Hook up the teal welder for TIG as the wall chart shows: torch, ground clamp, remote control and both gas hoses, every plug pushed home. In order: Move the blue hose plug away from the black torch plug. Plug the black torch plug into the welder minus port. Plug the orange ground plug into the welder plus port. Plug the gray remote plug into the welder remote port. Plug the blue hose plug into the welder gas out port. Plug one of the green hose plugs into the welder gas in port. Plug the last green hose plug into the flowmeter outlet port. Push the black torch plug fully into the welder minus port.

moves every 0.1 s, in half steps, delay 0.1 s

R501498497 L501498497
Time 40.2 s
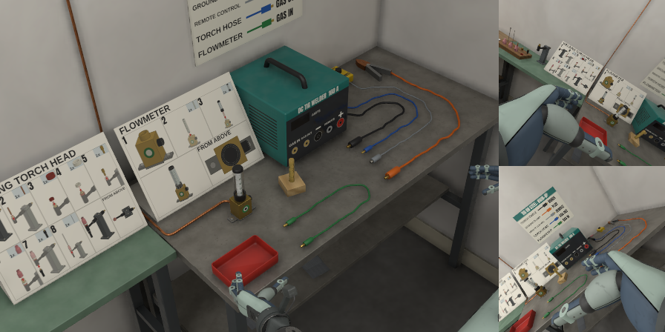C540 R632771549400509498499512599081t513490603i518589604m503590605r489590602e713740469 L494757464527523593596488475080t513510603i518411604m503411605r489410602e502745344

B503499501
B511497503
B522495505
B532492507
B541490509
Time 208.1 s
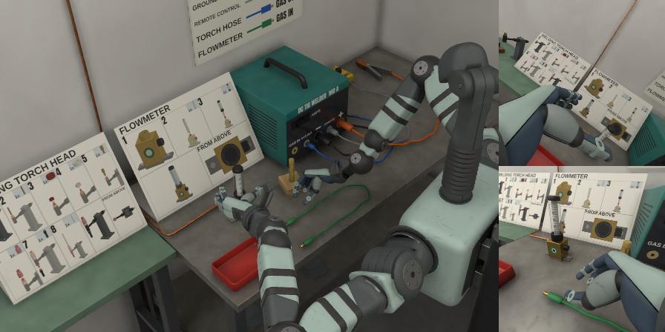C540 R522812585445571455435497576014t513521605i513558606m505536562r492533555e608730610 L484757534516523596598488486080t513510603i518411604m503411605r489410602e505745415

R504498499500500500500
R501502497
R490518488
R478534478500498500500
R474544472
R477548474
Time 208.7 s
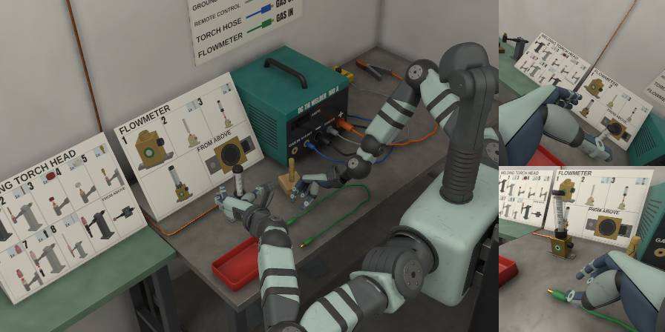C540 R519817581446571455434497575014t513521605i513558606m505536562r492533555e600735609 L484757534516523596598488486080t513510603i518411604m503411605r489410602e505745415

R486542481
R496532493
R502522499
R504516499
R504510499
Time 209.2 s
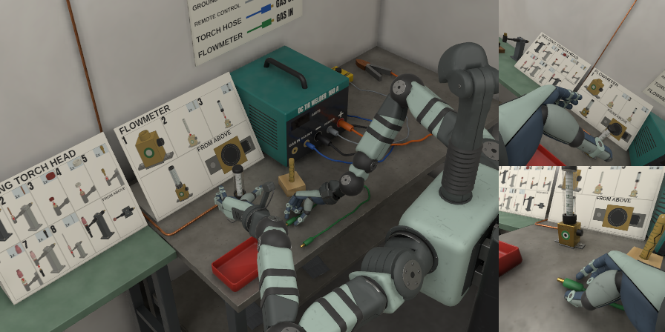C540 R516827579446571455434497575014t514521605i513558606m505536562r492533555e595742608 L484757534516523596598488486080t513510603i518411604m503411605r489410602e505745415

hold
Rt497499499i499499499
Rt497499500
Rt497502500i499497500
R506504500t498504500i500496500
R507500502i500495500
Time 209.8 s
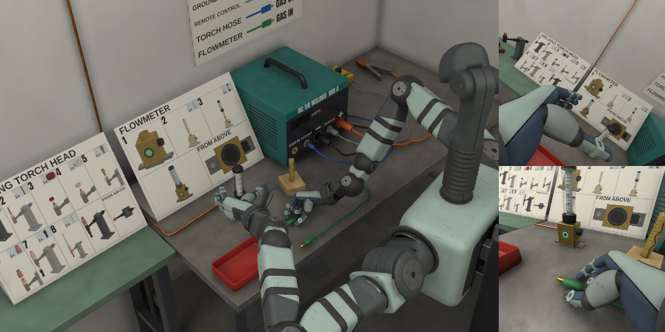C540 R516827579445570455434497575013t514522605i513558606m505536562r492533555e595742608 L484757534516523596598488486080t513510603i518411604m503411605r489410602e505745415

R507500502t498505500i500493500
Ri500494500
Rt499504500i501493500
Rt499505500i501492500
Rt499502499i501496499
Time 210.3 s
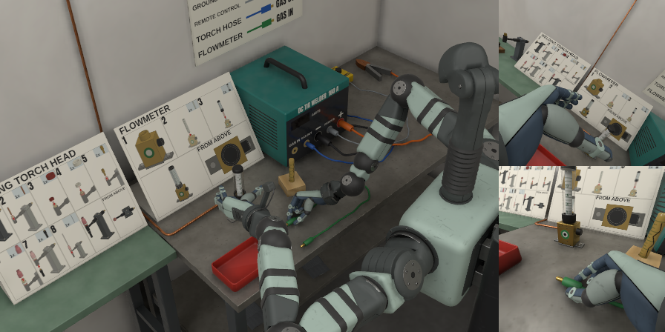C540 R516826579445571455434497575005t514526605i513550607m505536562r492533555e596742608 L484757534516523596598488486080t513510603i518411604m503411605r489410602e505745415

Rt499508497i501491496m500500499r500500499
Rt500514495i503485493m500500497r500500498
Rt500519493i503483491r500500497
Rm500500497
R503496501t500518494i502483493m500500497r500500498
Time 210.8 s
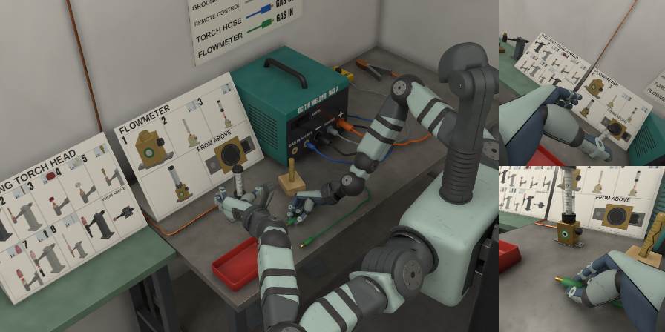C540 R517827579446571455434497575003t514527604i513548605m505536559r492534552e596742608 L484757534516523596598488486080t513510603i518411604m503411605r489410602e505745415

R503476501t500515495i502486495r500500498
R503454501498504501500t500510497i501490497m500500497r500500498
R505454503495514497500t501509498i501492498r500500498
R506466505494524495500m500500497r500501498
R506474505494532495500
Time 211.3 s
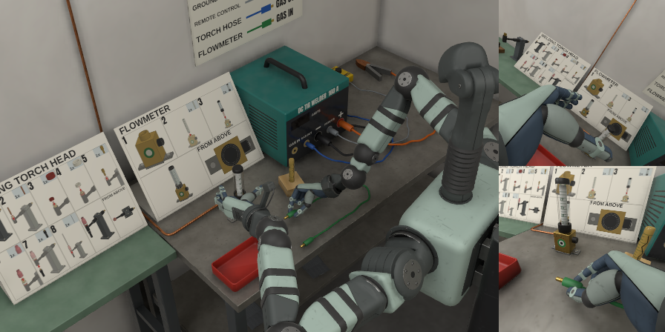C540 R517818580443571459442500581004t513527605i513550606m505537555r492534549e597734607 L484757534516523596598488486080t513510603i518411604m503411605r489410602e505745415

R506478506492534496500t501508498m500501498r500501499
R506480506492536496500t501510497i502489496r500501499
R509482508492536496500t502508498i502490497m500501499
R513482508492536496500t502510497i502489496r500501499
R516484512492536496500t502512496i502488495
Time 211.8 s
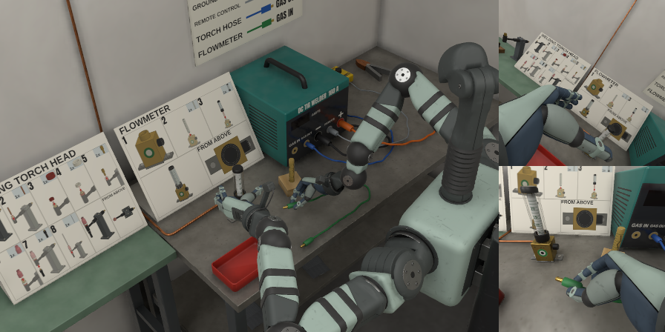C540 R519813582434570474472509596004t514527605i514549606m505538553r492535548e591729601 L484757534516523596598488486080t513510603i518411604m503411605r489410602e505745415

R523488518493538498500t501514495i502486494r500501499
R531492524494538500500t501516495i502485494
R538496528494536500500t502517494i503483493
R541500531494536500500t502518494i503482493
R544500532494538500500t502515495i502485494e481484474
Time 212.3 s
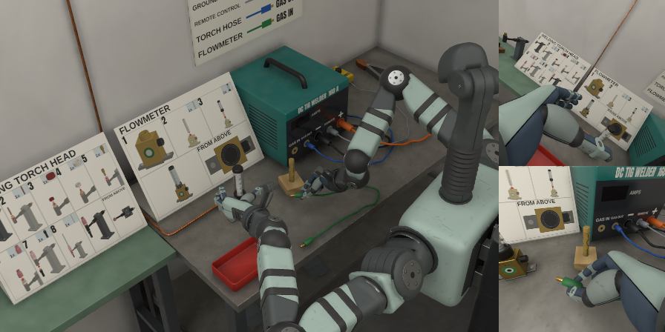C540 R527811590428569493506515599004t513527604i514549606m505538553r492536547e584727595 L484757534516523596598488486080t513510603i518411604m503411605r489410602e505745415

R544500532494538500500t502513496i502486495e480470462
R539500532494536500500t502511497i502488496e484466461
R537498532494536502500t502513496i502486495e487470466
R536498535494536502500t501512497i502488496e494482481
R534500535492536502500t502510497i502490497e498488488
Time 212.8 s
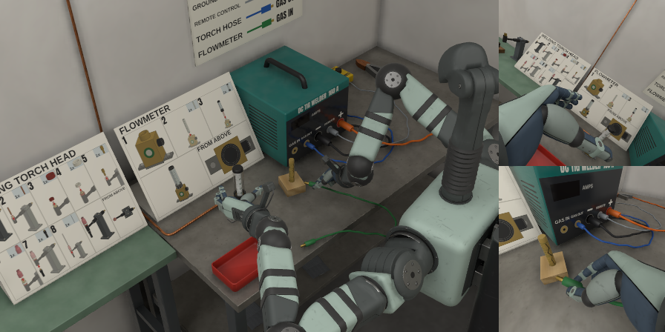C540 R537811599429569514539522590004t514527605i513549606m505538553r492536547e581719586 L484757533516523596598488486080t513510603i518411604m503411605r489410602e505745415

R531500538493536504500t501508497i501491497e498488486
R530500537495536504500
R529498537495536504500t501508498
R525500540495536504500t501509498
R503504556495530504500
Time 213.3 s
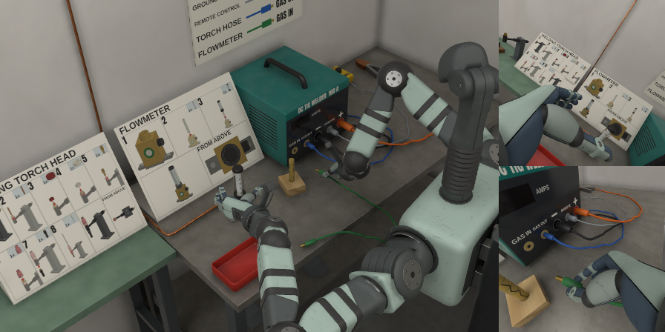C540 R545811611435567534566529570005t514526605i513549606m505538553r492536547e582718586 L484757533516523596598488486080t513510603i518411604m503411605r489410602e505745415

R476510569497522503500
R459512568498512501500
R453512557t501510497
R461506544t502512496i502489496
R474500529t502513496i502487496
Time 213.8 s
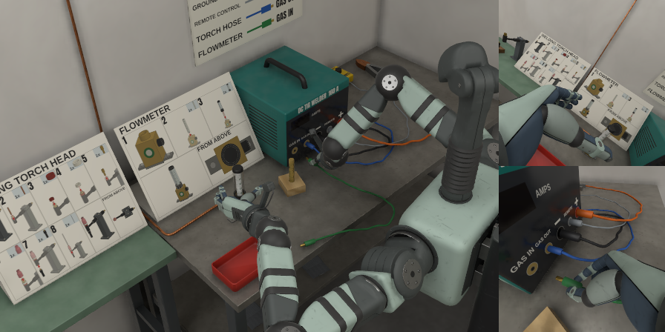C540 R535814627438568540573530561004t514527605i513549606m505538553r492536547e581724590 L484757534516523596598487486080t513510603i518411604m503411605r489410602e505745415

R488498514t502511497i502489496
R499498504t501508498i501491497
hold
hold
R495498510
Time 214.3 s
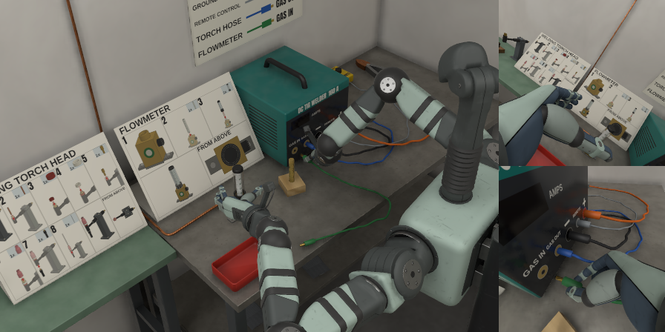C540 R533814630438568540573530562005t514527605i513549606m505538553r492536547e581725590 L484757534516523596598488486080t513510603i518411604m503411605r489410602e505745415

R486496521497498499500
R484494522
R488494521497498499500
R493500513
R500502506
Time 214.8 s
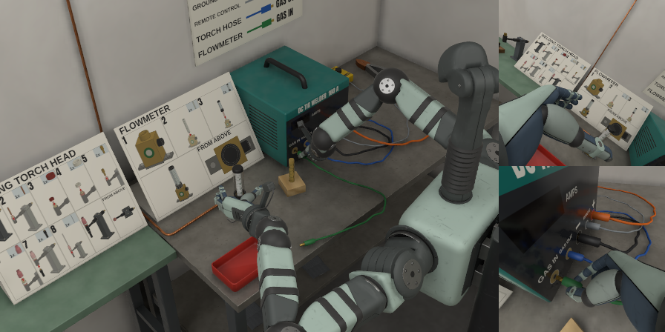C540 R529813635438569538572531562005t514527605i513549606m505538553r492536547e581726591 L484757534516523596598488486080t513510603i518411604m503411605r489410602e505745415

R501502504
R499500504
R499500504
R499498503500502500500
hold
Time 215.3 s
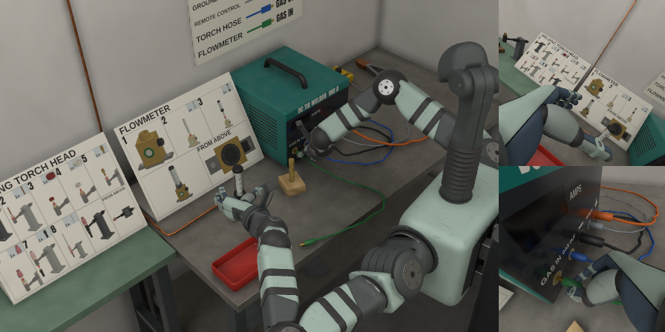C540 R528814636439569538573530562005t514527605i513549606m505538553r492536547e580727591 L484757534516523596598488486080t513510603i518411604m503411605r489410602e505745415

hold
hold
R501498504500502500500t502512496i502489496
R500498506t502513496i502487496
R498498507501504502500t502516495i502485494
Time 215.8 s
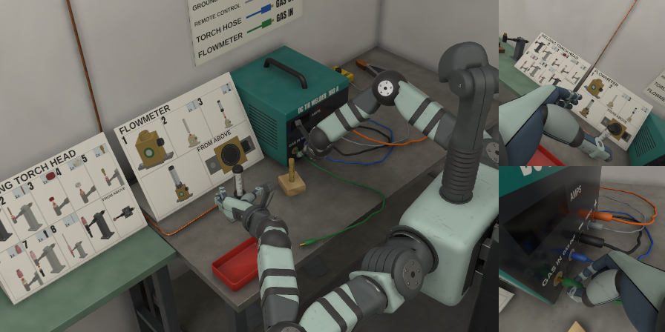C540 R528813636439569539573530561004t514527604i513549606m505538553r492536547e580727590 L484757534516523596598488486080t513510603i518411604m503411605r489410602e505745415

R496498508501506502500t503517494i503482493
R494498506500510500500t504519493i504480491
R491498505500512500500t505522492i504478490
R491500505501510502500t506524490i505476488
R495500506501510502500t505524490
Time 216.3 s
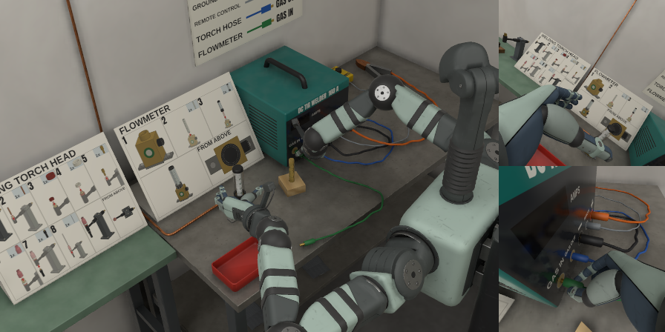C540 R527813637443569544578530554003t513528604i513549606m505538553r492536547e577730589 L484757533516523596598488486080t513510603i518411604m503411605r489410602e505745415

R498500507501510502500
R499498509500508500500
R497498509500506500500
R496498508501504502500
R496498508
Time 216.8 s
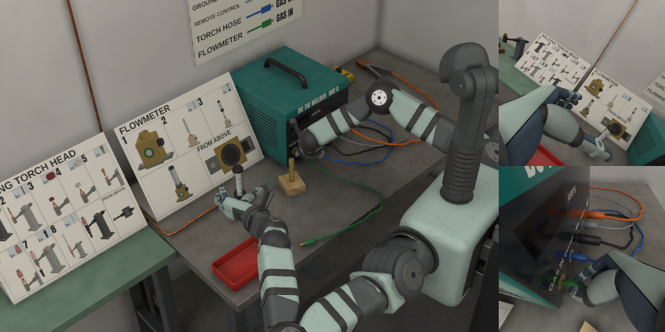C540 R526813637446570547581531549003t511529604i513549606m505538553r492536547e575732587 L484757533516523596598488486080t513510603i518411604m503411605r489410602e505745415

Rt508523490
hold
hold
R497498509t509526488i506472486
R497496511t509527487i506471485
